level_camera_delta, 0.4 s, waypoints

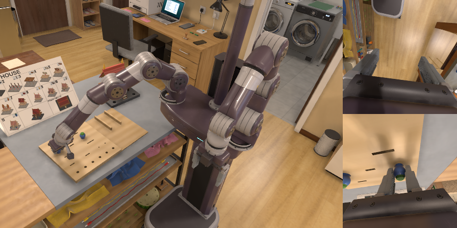R -439 972 868, -39 87 31, -63 0 -78, 27. L 205 715 580, -1 100 0, 73 0 -68, 94. Base. Camera 1013, 7 63 78, 99 -11 0

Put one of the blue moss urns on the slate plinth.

R501478500501500500473 L500500500500500500500 B500500500
